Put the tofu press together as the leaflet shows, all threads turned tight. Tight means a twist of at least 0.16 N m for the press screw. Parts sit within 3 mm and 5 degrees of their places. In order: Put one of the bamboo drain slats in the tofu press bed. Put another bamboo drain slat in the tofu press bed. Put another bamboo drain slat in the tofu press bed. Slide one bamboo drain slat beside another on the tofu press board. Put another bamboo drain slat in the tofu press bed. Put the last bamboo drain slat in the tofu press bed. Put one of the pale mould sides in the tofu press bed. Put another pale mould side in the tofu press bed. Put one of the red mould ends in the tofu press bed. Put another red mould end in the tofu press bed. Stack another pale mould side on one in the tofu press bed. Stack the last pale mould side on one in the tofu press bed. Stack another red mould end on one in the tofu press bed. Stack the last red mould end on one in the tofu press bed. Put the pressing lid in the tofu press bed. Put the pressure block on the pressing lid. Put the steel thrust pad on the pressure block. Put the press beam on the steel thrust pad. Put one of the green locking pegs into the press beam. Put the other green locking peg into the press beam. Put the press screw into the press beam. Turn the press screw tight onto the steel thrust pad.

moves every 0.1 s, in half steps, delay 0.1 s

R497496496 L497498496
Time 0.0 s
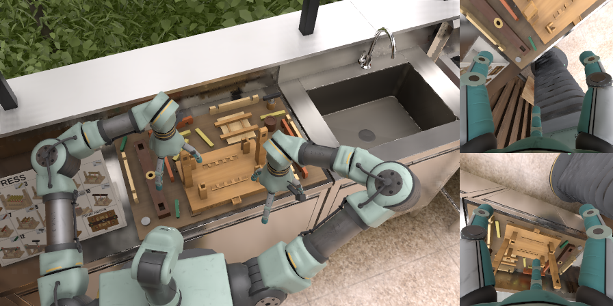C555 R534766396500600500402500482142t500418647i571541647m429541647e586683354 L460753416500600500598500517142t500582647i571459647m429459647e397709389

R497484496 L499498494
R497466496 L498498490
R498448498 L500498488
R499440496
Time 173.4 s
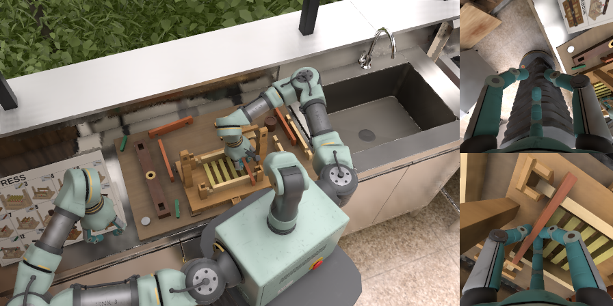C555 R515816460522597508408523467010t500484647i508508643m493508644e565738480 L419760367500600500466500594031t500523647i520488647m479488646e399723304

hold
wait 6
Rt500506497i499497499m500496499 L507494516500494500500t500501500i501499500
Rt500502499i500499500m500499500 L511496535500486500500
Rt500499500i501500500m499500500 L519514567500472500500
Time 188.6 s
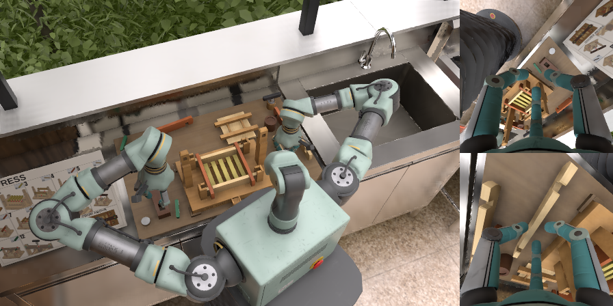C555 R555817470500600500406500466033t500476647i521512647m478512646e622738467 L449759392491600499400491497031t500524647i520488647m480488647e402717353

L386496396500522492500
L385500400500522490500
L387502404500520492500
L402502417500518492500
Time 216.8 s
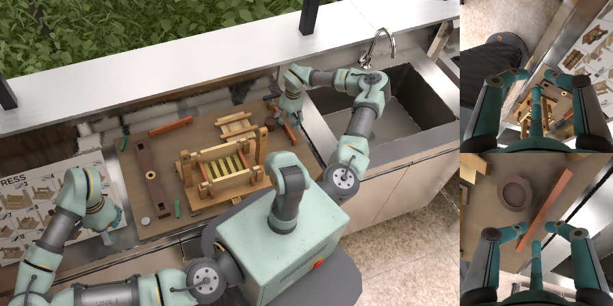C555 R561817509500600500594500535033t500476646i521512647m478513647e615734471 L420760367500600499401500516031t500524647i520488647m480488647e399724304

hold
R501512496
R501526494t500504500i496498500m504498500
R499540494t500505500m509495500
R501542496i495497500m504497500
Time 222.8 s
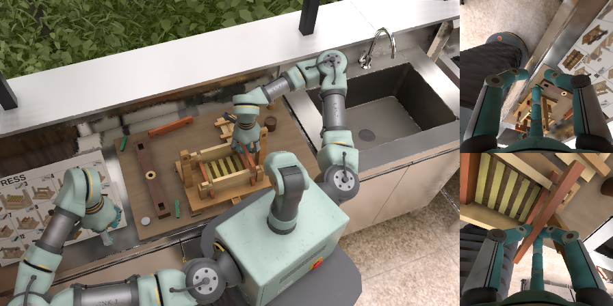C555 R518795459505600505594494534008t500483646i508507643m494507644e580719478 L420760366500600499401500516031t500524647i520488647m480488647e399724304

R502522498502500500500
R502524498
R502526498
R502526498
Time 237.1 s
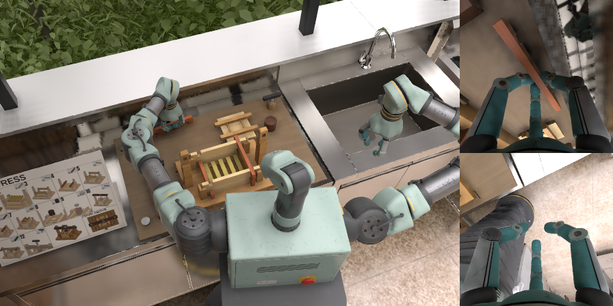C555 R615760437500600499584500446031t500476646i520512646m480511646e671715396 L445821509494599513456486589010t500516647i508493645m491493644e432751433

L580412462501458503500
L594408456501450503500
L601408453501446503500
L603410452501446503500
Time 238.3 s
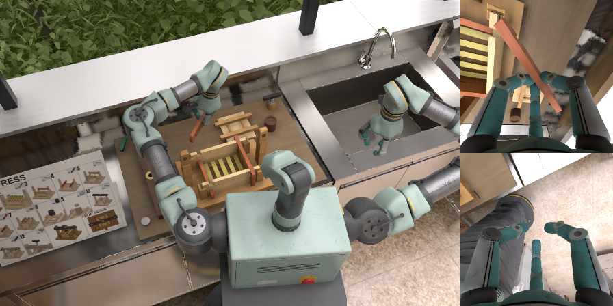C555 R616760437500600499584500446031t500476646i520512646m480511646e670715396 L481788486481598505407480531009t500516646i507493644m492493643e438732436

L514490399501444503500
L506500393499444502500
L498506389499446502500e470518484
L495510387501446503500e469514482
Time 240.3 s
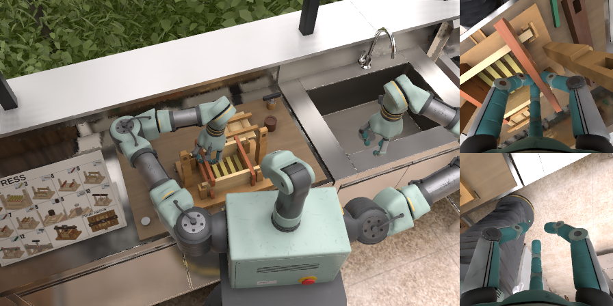C555 R616760437500600499584500446031t500476646i520512646m480511646e670715396 L483795448478597492409477466009t500516646i507493644m492493643e429740431

hold
hold
L496506498
L495514497
L493520496502500501500
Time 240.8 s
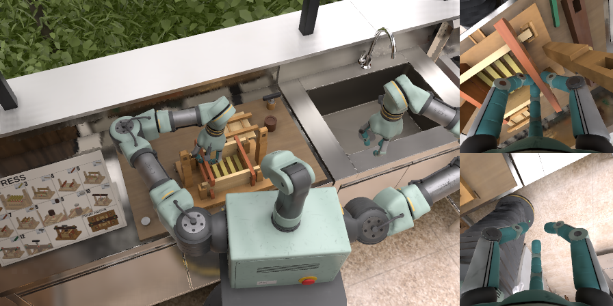C555 R616760437500600499584500446031t500476646i520512646m480511646e670715396 L483795448478597492409477467009t500516646i507493644m492493643e429740431

L496522495
L497522496
L499524497
L499526497
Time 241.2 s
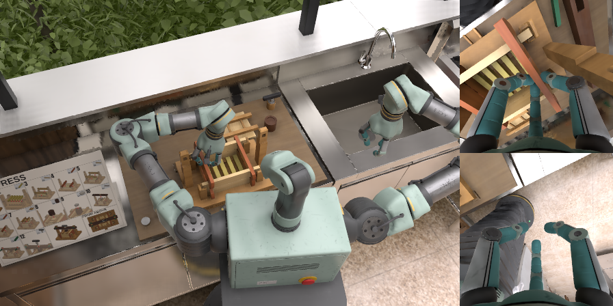C555 R616760437500600499584500446031t500476646i520512646m480511646e670715396 L482799448478597493409477466009t500516646i507493644m492493643e428743431

L499526497
L497526496
L496526498
L495528497
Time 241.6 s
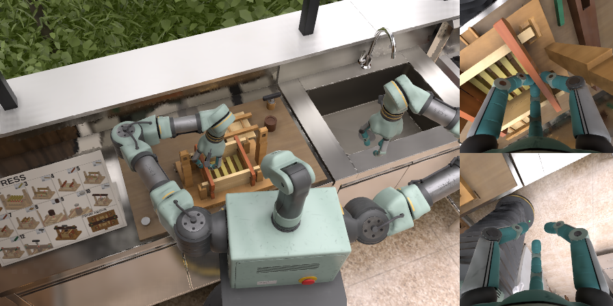C555 R616760437500600499584500446031t500476646i520512646m480511646e670715396 L482804448478597493409477466009t500516646i507493644m492493643e428746430

L495532497
L496526495
hold
hold
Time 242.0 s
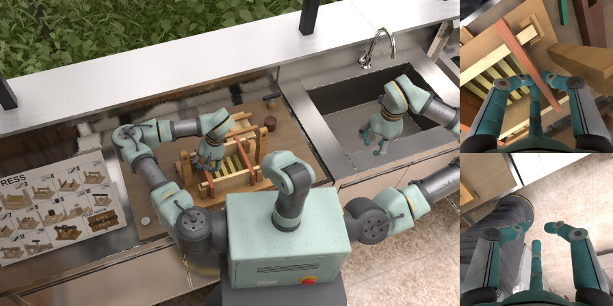C555 R616760437500600499584500446031t500476646i520512646m480511646e670715396 L482808448478597493409477466009t500516646i506493643m493492643e428748430

hold
hold
hold
hold
L498498499
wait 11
Lt500492497m502504499
Lt500495498i501503500m499502500
Lt500502500i508499502m492499503
Lt500506500i513496503m487496503
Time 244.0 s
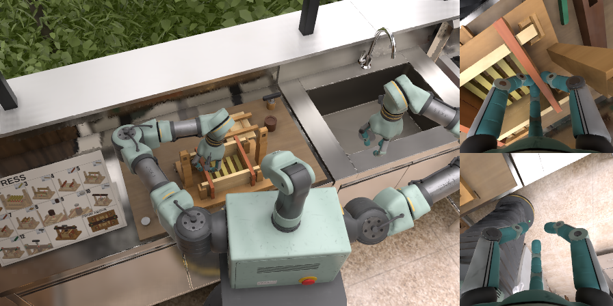C555 R616760437500600499584500446031t500476646i520512646m480511646e670715396 L482808448478597493409477466010t500517646i508492644m492492643e428748430

Lt500507500i514495503m487496503
Lt500506500i511496502m490496502
Lt500503501i504498501m496498501
Lm499499500
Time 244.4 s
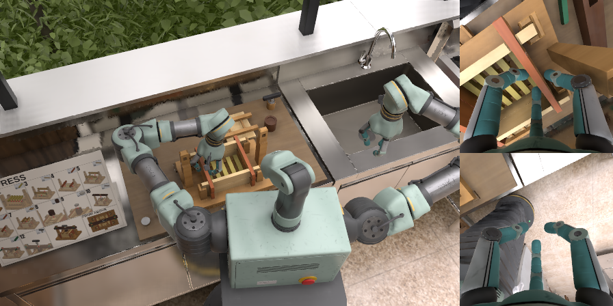C555 R616760437500600499584500446031t500476646i520512646m480511646e670715396 L482808448478597493409477466032t500524646i521488647m479488646e428748430

L499496497t500499500
L497490496t500499500m501500500
L497480496
L497470496
L498462499
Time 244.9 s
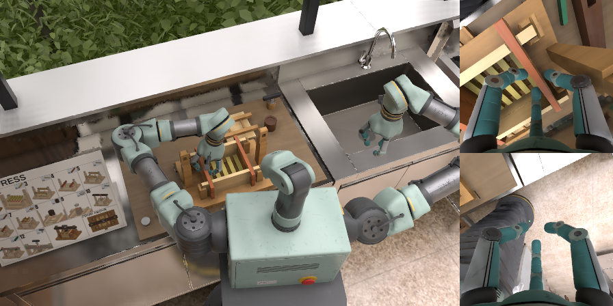C555 R616760437500600499584500446031t500476646i520512646m480511646e670715396 L482806448478597493409477466032t500524647i521488647m479488646e428747430

L502446505501498498500
L507430517501496498500t500503500i502499500m497499500
L523430548503486495500t500506500i505497500m495497500
L541440582505478491500t500503500i502499500m497499500
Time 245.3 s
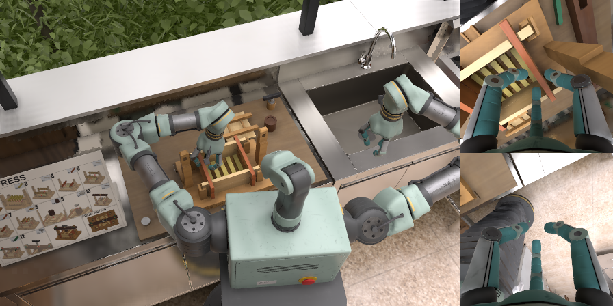C555 R616760437500600499584500446031t500476646i520512646m480511646e670715396 L482799450478597493409477465034t500525647i522487647m478488646e428743430

L555456611505470489500t500509500i508495500m492495500
L561470626508468488500t500503500i503499500m497498500
L564488629509466487500t500510500i509495500m491495500
L562510629509466487500t500502500i502499500m498499500
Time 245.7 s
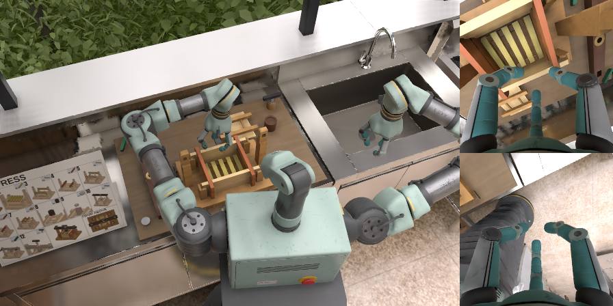C555 R616760437500600499584500446031t500476646i520512646m480511646e670715396 L492792469485599493415484450050t500533647i528484647m472484647e439739437

L560538620509468487500t500509500i509495500m491495500
L556562614508470488500t500502500i502499500m498499500
L552584605510472489500t500510500i509495500m491495500
L547596601509474491500t500502500i502499500m498499500
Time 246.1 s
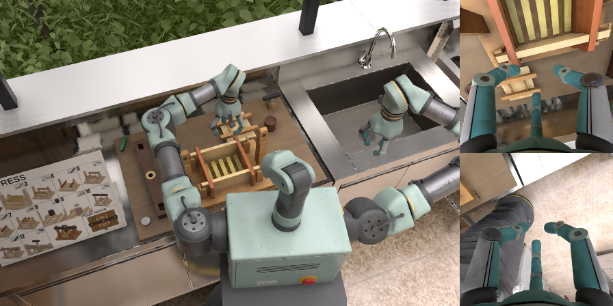C555 R616760437500600499584500446031t500476646i520512646m480511646e670715396 L501799487493600495424491436063t500540647i534480647m466480647e453745443

L546604595509474491500t500510500i509495500m491495500
L543604592507476490500t500502500i502498500m498499500
L539592578506478492500t500510500i509495500m491495500
L530574560505482494500t500515500i514492500m486492500
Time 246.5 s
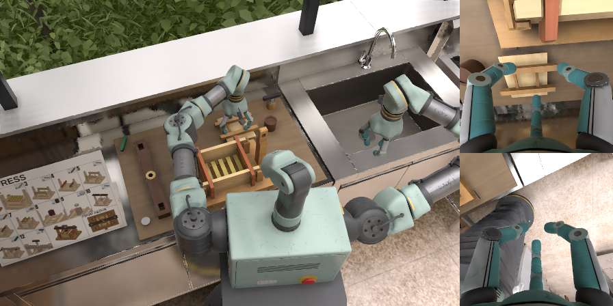C555 R616760437500600499584500446031t500476646i520512646m480511646e670715396 L509814502498600497433497426078t500547647i540477647m460477647e469754445

L519548537t500522500i520488500m480488500
Lt500520499i518489499m482489499
hold
L496500498503500499500
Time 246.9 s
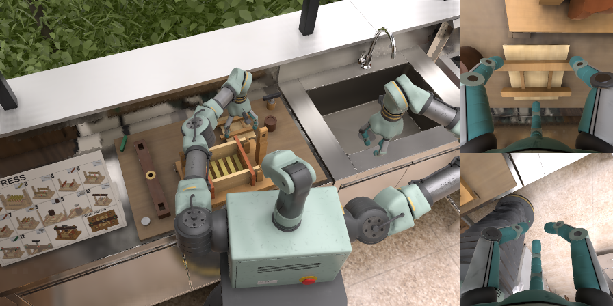C555 R616760437500600499584500446031t500476646i520512646m480511646e670715396 L511821507500600498437499423125t500571647i561465647m439465647e478757445

L497498496m498499500
Li501500500
hold
hold
hold
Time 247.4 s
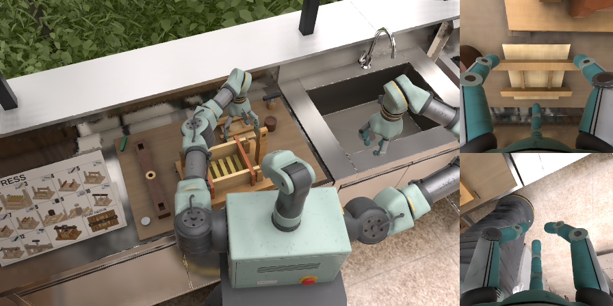C555 R616760437500600499584500446031t500476646i520512646m480511646e670715396 L511821507500600499437499423130t500573646i563464647m437463647e478757445

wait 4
L496496494
hold
hold
hold
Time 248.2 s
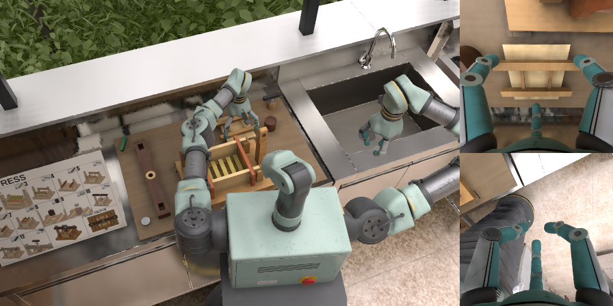C555 R616760437500600499584500446031t500476646i520512646m480511646e670715396 L511821507500600499437499423130t500573646i563464647m437463647e477757445

hold
L498508495
L499520493503500499500t500495500i496502500m504502500
L499528493t500487500i490506500m511506500
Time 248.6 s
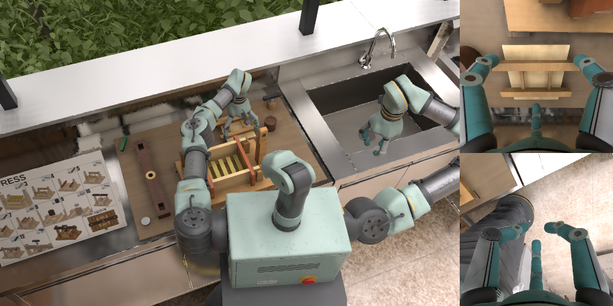C555 R616760437500600499584500446031t500476646i520512646m480511646e670715396 L511821507500600499437499423129t500573646i563464647m437463647e477757445

L498530495i490506500
L497520496t500491500i490506500m510506500
Lt500495500i489506500m499500500
Lt500504501i489505500
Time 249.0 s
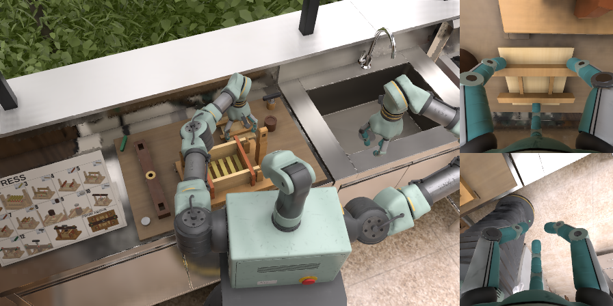C555 R616760437500600499584500446031t500476646i520512646m480511646e670715396 L511826507500600500437500423108t500561646i552471646m443467646e477760445

Lt500508500i489505500
Lt500504500i498499500m503502501
Lt500492500i492503500m512507501
Lt500482500i484508498m522512501
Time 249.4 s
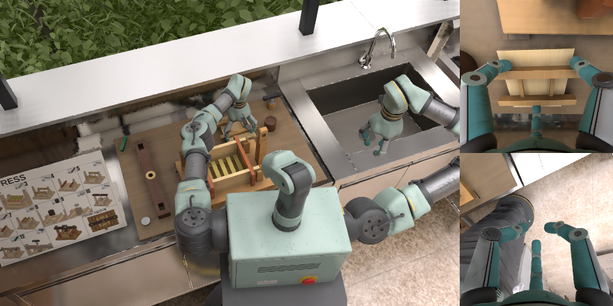C555 R616760437500600499584500446031t500476646i520512646m480511646e670715396 L511826507500600500436500423108t500565647i548474646m442467646e477761445

Lt500479500i477512497m527515500
L498494495
L498478495
L494456495500502500500t500490500i483501498
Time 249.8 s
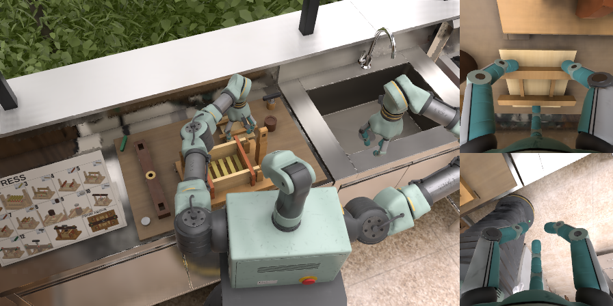C555 R616760437500600499584500446031t500476646i520512646m480511646e670715396 L511826507500600500437500423093t500553647i541485646m442467646e477761445

L470434489500514500500t500492500i483499498
L441422479500528500500i483498498
L413416469500542500500
L398414463500548500500
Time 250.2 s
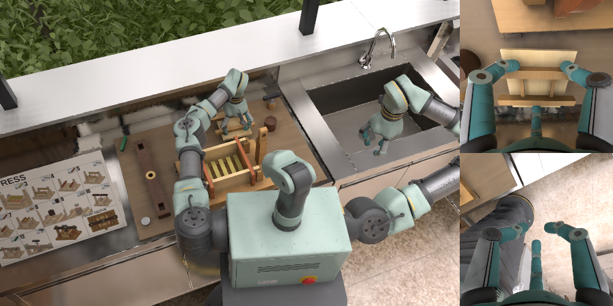C555 R616760437500600499584500446031t500476646i520512646m480511646e670715396 L505816505500600500429500430093t500552647i541485646m442467646e467755445

L390412460500552500500
L390414460500554500500i483497498
L396418458498554499500
L404422455498554499500
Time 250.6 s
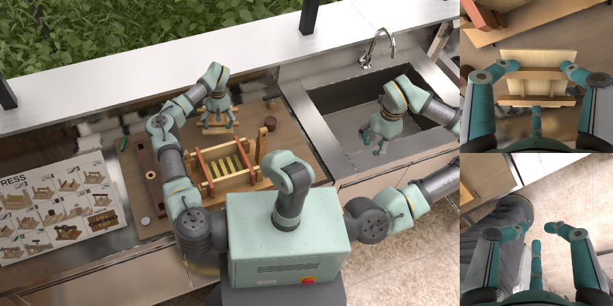C555 R615760437500600499584500446031t500476646i520512646m480511646e671715396 L488803499500600501412500453093t500552647i541485646m441467646e448747441

L415430452498554499500i482496498m528515500
L428436447500554500500
L444446442500556500500
L459452439500556500500
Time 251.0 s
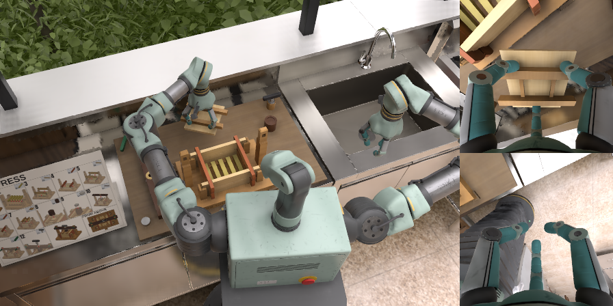C555 R616760437500600499584500446031t500476646i520512646m480511646e671715396 L478794493500600500403500476093t500552647i540484646m441466646e437741436

L478462433499554502500
L494470427499554502500
L511480422499554502500i482496497e467492476
L526488419498554499500e477502484
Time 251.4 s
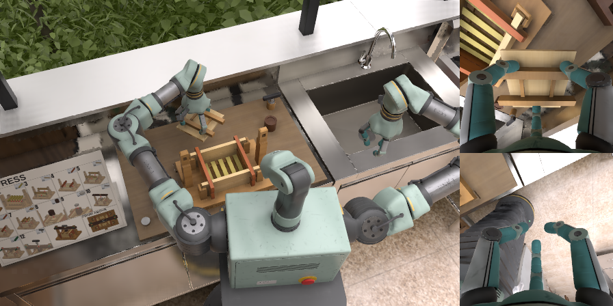C555 R615760437500600499584500446031t500476646i520512646m480511646e671715396 L474789482500600500400500509093t500552647i540484646m441466646e427736430

L542496414498554499500
L554502408498554499500
L562506406500554500500
L567510404500554500500i481495497m529514500
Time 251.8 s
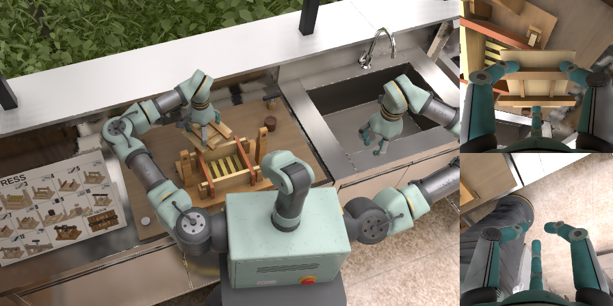C555 R615760437500600499584500446031t500476646i520512646m480511646e670715396 L480789470500600500406500534092t500551647i540483646m441466646e425737428

L569510405500554500500
L566514410498552499500
L550526429498540499500t499495499
L532538451498526499500t499495499m530514500
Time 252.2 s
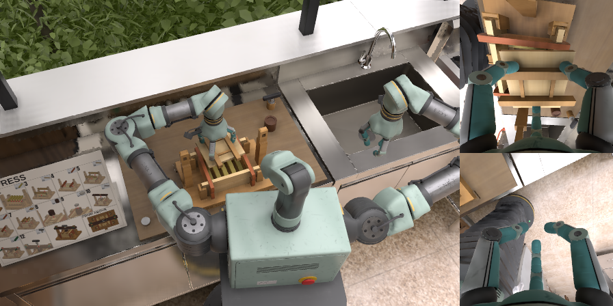C555 R616760437500600499584500446031t500476646i520512646m480511646e670715396 L492791455499600500421500561092t500551647i539482646m440466646e427738430

L515534474498514499500t499495499
L506522488t499495500
Lt499496500
L499500497501500498500t499496500
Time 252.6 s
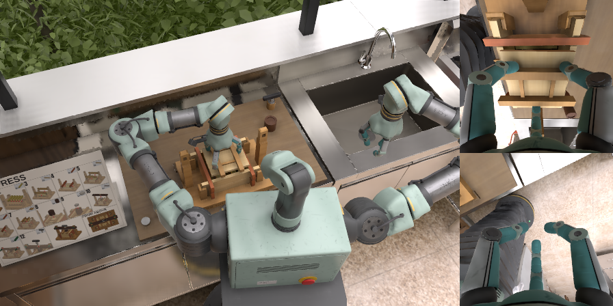C555 R616760437500600499584500446031t500476646i520512646m480511646e670715396 L494796452499600499425500566093t500551647i540482646m441466646e428741430

Lt499496500i482496497
Lt499496500m531514500
Lt499496500
Lt499496500
Lt499496500
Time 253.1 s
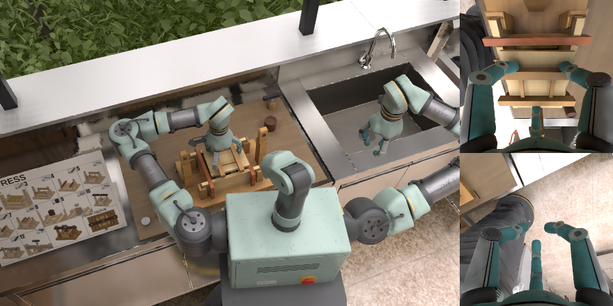C555 R616760437500600499584500446031t500476646i520512646m480511646e670715396 L494796452500600499424500566093t500551647i540482646m441465646e428742430

Lt499496500
Lt499496499i482495497m531514500
Lt499497499
Lt499497500
Lt499497500
Lt499497500m531514500
L498498499t499497500
Lt499497500
Lt499497500
Lt499497500m531513500
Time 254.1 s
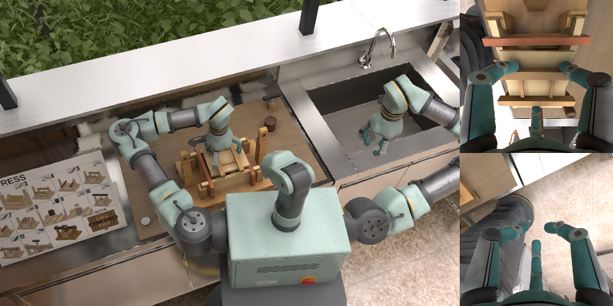C555 R616760437500600499584500446031t500476646i520512646m480511646e670715396 L494796452500600499424500566093t500551647i540482646m441465646e428742430

Lt499497500
Lt499497500
Lt499498500
L497500496t499498500
L495504493502496501500t499498500
L493510492502494501500t499498500
L495516493t499498500
L496520495t499498500
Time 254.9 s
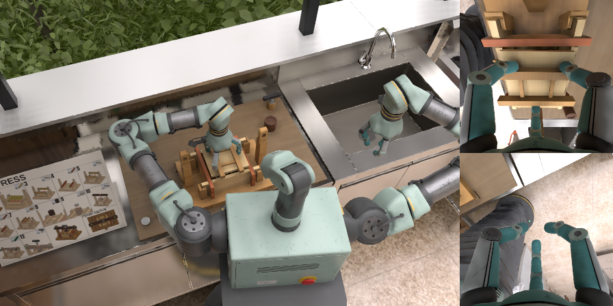C555 R616760437500600499584500446031t500476646i520512646m480511646e670715396 L494797452499600500423500564093t500551647i540482646m441465646e427743430

L497522496t499498500
L497520496t499498500
Lt499498500
Lt499498500
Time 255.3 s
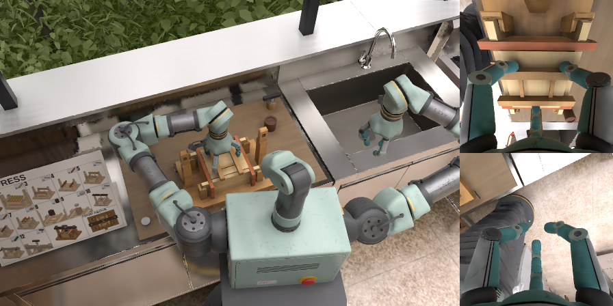C555 R616760437500600499584500446031t500476646i520512646m480511646e670715396 L493801452499600500423500564093t500551647i540482646m441465646e427745430

Lt499498500m531513500
L499498497t499498500
Lt499498500
Lt499498500
Lt499498500
Lt499498500
Lt499498500
Lt499498500
Lt499498500
Lt499498500
R491496504500498500500t500494500i506503500m494503500 Lt499499500i492501499m516507502
R480494517502496501500 Lt500501500i500500501m500500501
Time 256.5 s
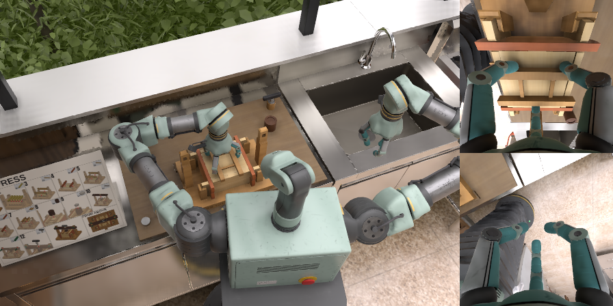C555 R615760437500600499584500446033t500475646i521513646m479512646e670715396 L493802452499600500423500563093t500551647i540482646m441465646e427745430

R460506538503492499500t500492500i507504500m493504500 Lt500502500i501499500m499499500
R439528563504486500500t500492500i507504500m493505500 Lt500503500i502497500m498499500
R420552581504482500500t500493500i507504500m493504500 Lt500504500i503497500m498498500
R410566593506480501500t500492500i508504500m493505500 Lt500510500i510491500m494497500
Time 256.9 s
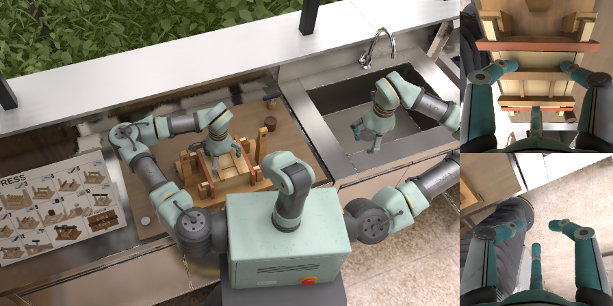C555 R608763445500600501587500451053t500465646i529517646m470517646e665712405 L493801452499600500423500564099t500554647i543481646m438463646e427745430

R403572596506480501500m495503500 Lt500518499i522483499m490495500
R403572596506478501500 Li518485499m492497500
R403574596506478501500 L499492497i511490499m497499500
R403574597508478502500 L499482497i503496500m503502501
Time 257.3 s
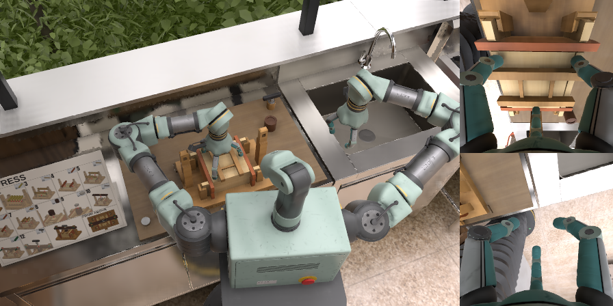C555 R594774460500600503592501461064t500460646i535520646m466520646e654713421 L493802452499600500423500564133t500571647i561466646m429459646e427745430

R405574597508478502500 L496466495m505503501
R405574597508478502500 L490452493m505503500
R405574597508478502500 L470438480500502500500m506504500
R406574596508478502500 L440428464500506500500
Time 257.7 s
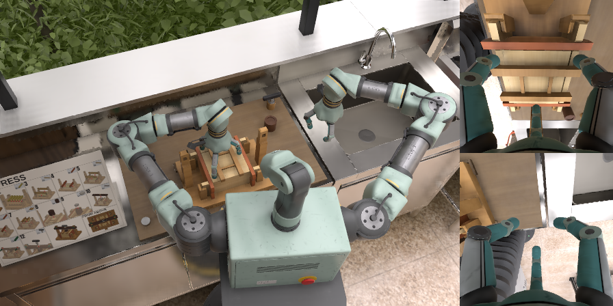C555 R580786476499600506596503473064t500460646i535520646m466520646e640718436 L492796451499600500423500564130t500572646i562464647m435462647e426742429

R406572596508480502500 L411422450500510500500m503502500
R406572596507480499500 L392418438500512500500
R405572597507480499500 L386416433500512500500
R405572597507478499500 L384416432500512500500
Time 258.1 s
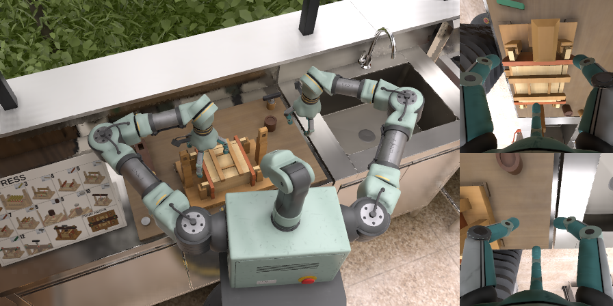C555 R565798491498600509599504483064t500460646i535520646m466520646e624726446 L478784443500600501426499568127t500572646i562464647m438464647e413733417

R408574597508478502500 L386416433500512500500
R410572597508478502500 L388416434498512499500
R419566589508480502500 L390416434498512499500
R431554573506484501500 L390418434498510499500
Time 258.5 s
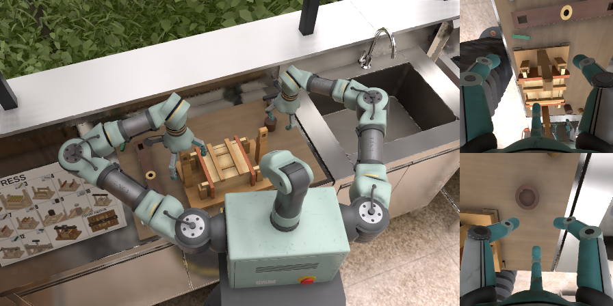C555 R551809506496599511600504495064t500460646i535520646m466520646e604735453 L460771434500600501431500572127t500572646i562464647m438464647e401727398

R452538550504488500500 L400424440500510500500
R475520527 L418436449500508500500
L445454463
L471472478499504502500
